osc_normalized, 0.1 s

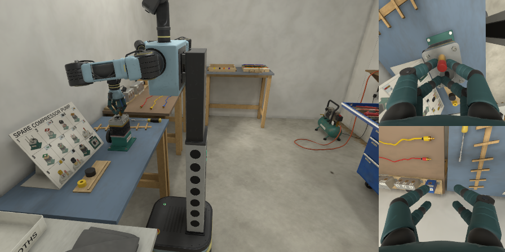R 369 -410 326, 32 -19 -93, 2 98 -19, 44, tips 19 -30 131, 19 30 131, -19 30 131, -19 -30 131. L 350 -32 207, 0 0 -100, -96 30 0, 11, tips 18 14 130, 19 -13 131, -19 -6 128, -19 5 127. Base. Camera -204 1111 667, 11 -90 -42, -99 -12 0

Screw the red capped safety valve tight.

[0.000, 0.000, 0.000, 0.000, 0.000, 0.000, 0.21, 0.000, 0.000, 0.000, 0.000, 0.000, 0.000, 0.000, 0.000, 0.000, 0.000, 0.000, 0.000, 0.019, -0.017, 0.000, 0.001, 0.004, -0.330, 1.00, 0.000, 0.000, 0.000, 0.000, 0.000, 0.000, 0.000, 0.000, 0.000, 0.000, 0.000, 0.000, 0.000, 0.000, 0.000]
